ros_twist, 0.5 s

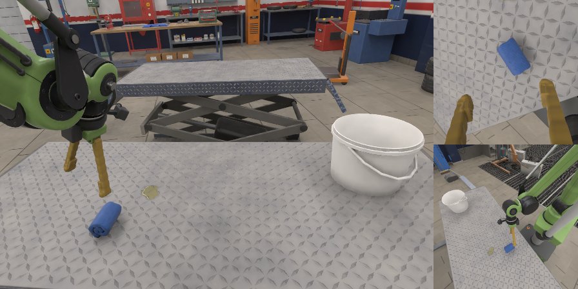R 158 479 992, -32 15 -94, 77 -54 -35, 96. Camera 418 -47 1340, 7 87 -49, 99 -11 -6

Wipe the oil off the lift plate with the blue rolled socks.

twist: {linear: {x: -0.011, y: 0.006, z: -0.093}, angular: {x: 0.30, y: -0.48, z: 0.40}}
gripper: {position: 0.096}
